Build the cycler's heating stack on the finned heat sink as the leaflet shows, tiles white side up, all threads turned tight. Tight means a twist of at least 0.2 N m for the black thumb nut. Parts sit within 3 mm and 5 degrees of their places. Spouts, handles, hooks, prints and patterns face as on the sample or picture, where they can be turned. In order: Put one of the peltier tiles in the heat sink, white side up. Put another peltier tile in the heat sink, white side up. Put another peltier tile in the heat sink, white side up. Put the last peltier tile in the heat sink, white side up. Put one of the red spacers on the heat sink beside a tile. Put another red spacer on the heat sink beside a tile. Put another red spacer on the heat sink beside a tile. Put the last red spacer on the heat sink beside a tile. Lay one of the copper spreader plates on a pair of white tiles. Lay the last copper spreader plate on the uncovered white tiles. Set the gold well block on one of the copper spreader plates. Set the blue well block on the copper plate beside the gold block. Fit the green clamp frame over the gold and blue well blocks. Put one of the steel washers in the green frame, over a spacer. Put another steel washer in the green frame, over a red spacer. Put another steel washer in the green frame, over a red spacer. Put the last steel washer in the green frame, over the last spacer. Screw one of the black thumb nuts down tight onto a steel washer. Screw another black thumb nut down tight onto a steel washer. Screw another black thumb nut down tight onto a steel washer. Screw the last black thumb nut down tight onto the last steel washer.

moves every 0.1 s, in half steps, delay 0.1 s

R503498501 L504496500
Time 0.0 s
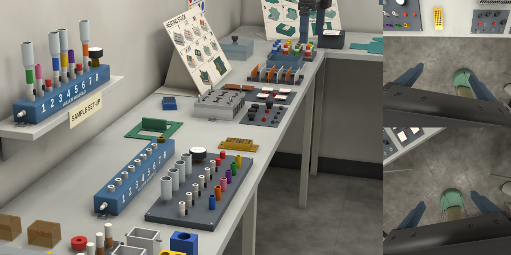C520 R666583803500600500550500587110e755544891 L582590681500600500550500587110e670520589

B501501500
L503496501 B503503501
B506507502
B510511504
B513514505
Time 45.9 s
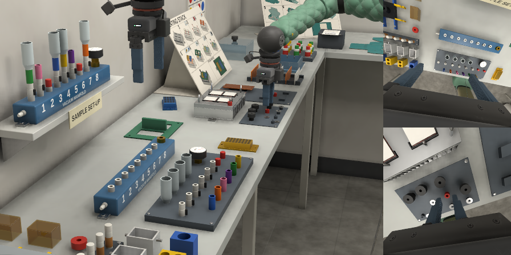C520 R563661759500600500546500589026e642586856 L478590584500600500530500595110e583520514

R500506500
R500516500
R503524501
R503526501
R501520502
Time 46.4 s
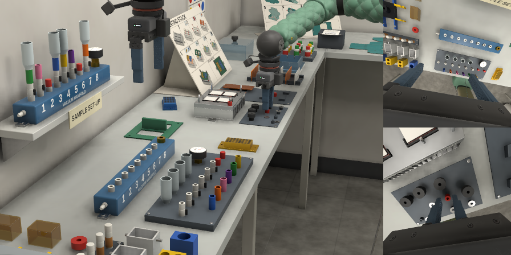C520 R563666759500600500546500589026e641589856 L478590584500600500530500595110e583520514

R503512501
hold
hold
R501498502500500500483
R501498502
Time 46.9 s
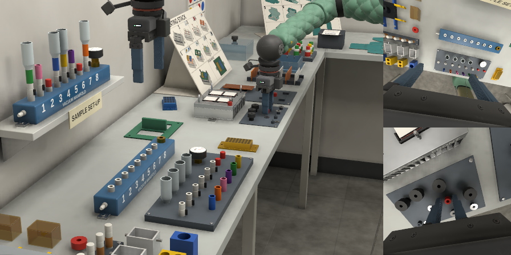C520 R563668759500600500546500589026e641590856 L478590584500600500530500595110e583520514

hold
hold
R503496501
R503486501500500500495
R500474504500498500504
R491456512500492500500
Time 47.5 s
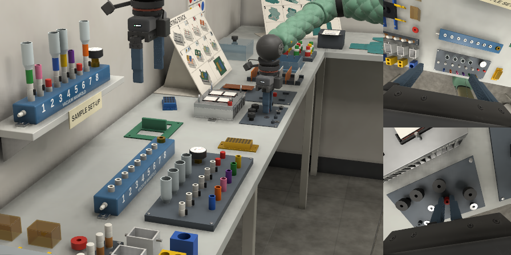C520 R563667759500600500545500589013e641589856 L478590584500600500530500595110e583520514

R478442523500484500500e498470501
R466438537500476500500
R454440546500470500500
R450446550500466500500
R453458548500468500500
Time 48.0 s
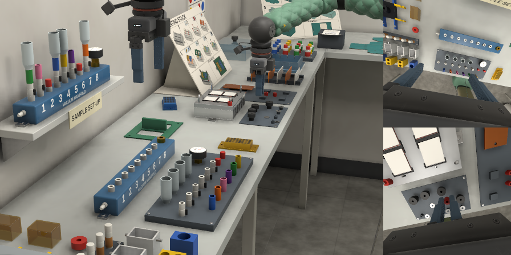C520 R554652767501600500526500597013e642581856 L478590584500600500530500595110e583520514

R458468544501470502500
R462476539501472502500e489490497
R471492530500480500500e486496496
R478504523500486500500e483502493
R489510513501490502500
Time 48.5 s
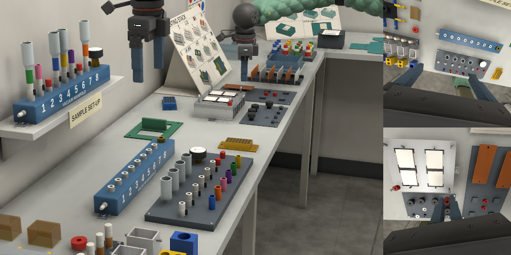C520 R543646778501600500501500600013e641579856 L478590584500600500530500595110e583520513

R497510506501496502500
hold
hold
hold
R504502503
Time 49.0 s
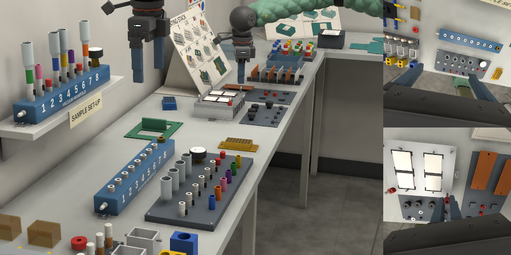C520 R542648779500600500498500600013e641580856 L478590584500600500530500595110e583520513

R504508503
R504510503
R503508501
R503510501
R503516501
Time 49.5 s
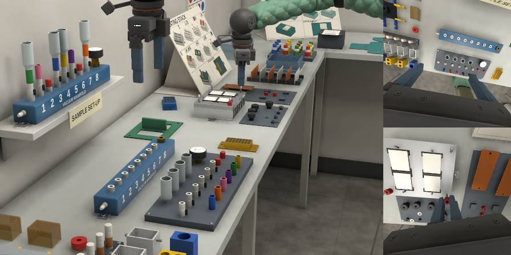C520 R542651779500600500498500600013e641581856 L478590584500600500530500595110e583520513

R503520501
R503522501
R503518501
R503510501
R503504501
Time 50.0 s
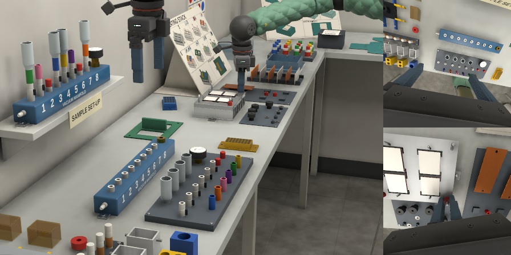C520 R542657779500600500498500600013e641584856 L478590584500600500530500595110e583520513

hold
hold
R503498501500500500510
R503498501500500500508
hold
hold
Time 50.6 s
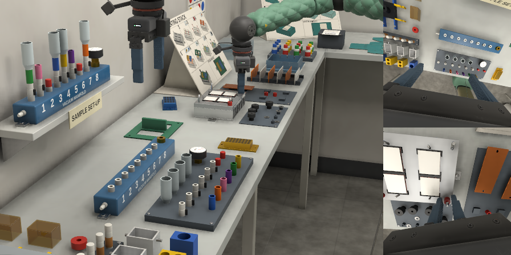C520 R542657779500600500498500600021e641584856 L478590584500600500530500595110e583520513

R504492503
R504480503
R504468503
R507456505
R522458520498504501505e522482506
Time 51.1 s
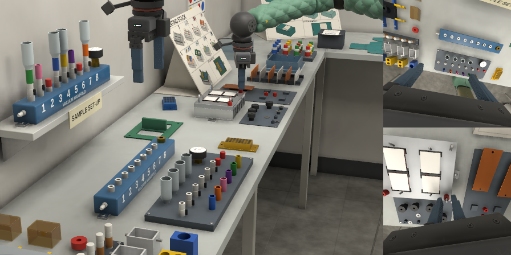C520 R543651780500600500499500600021e642582856 L478590584500600500530500595110e583520513

R546470539498506501500
R567486555500508500500
R575500562500510500500
R577512565500510500500
R575522566500510500500
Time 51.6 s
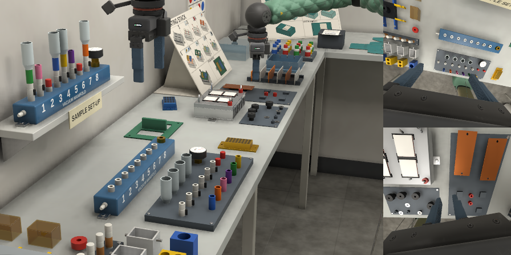C520 R559648794499600500507500600026e666582862 L478589584500600500530500595110e583520514

R571528559499510498500
R562534550501508497500e570510507
R550536541502506499500e551506502
R533536527500504500500
R520530516500504500500
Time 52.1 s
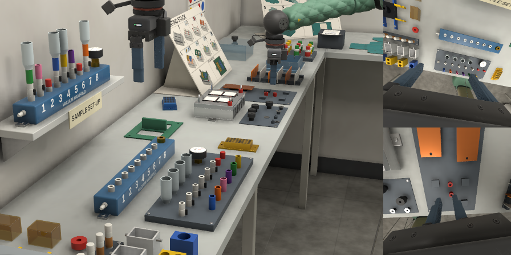C520 R574658806500600500513500599026e685585864 L478589584500600500530500595110e583520514

R511522508
R505512502
hold
hold
hold
hold
